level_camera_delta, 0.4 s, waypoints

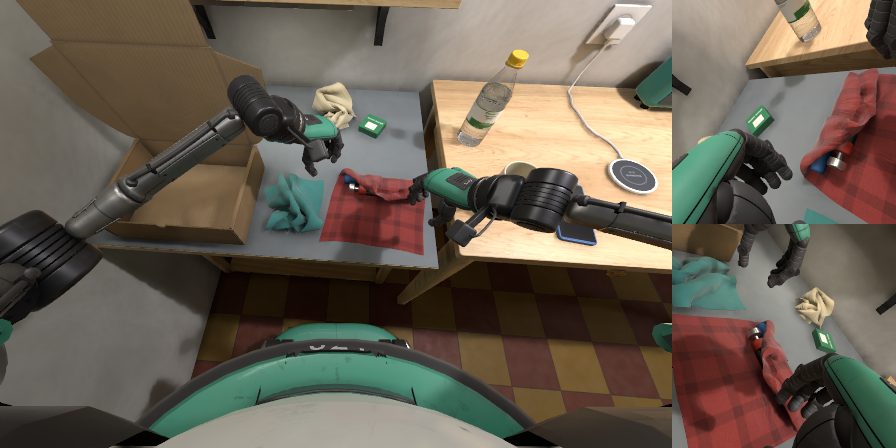R 181 454 263, -4 100 6, -50 -8 86, 42, tips 15 18 124, 21 75 125, 4 75 125, -13 75 122, -28 78 109. L -28 433 367, 0 100 0, -69 0 -72, 40, tips 15 -20 124, 21 -74 125, 4 -74 125, -13 -75 122, -28 -77 109. Base. Head 0 55. Camera 542, 0 89 45, 100 0 0

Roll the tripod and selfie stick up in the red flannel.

R490533461492491495500t500500500i500500500m500500500r500500500l500500500 L624529511499502500501t500500500i500500500m500500500r500500500l500500500
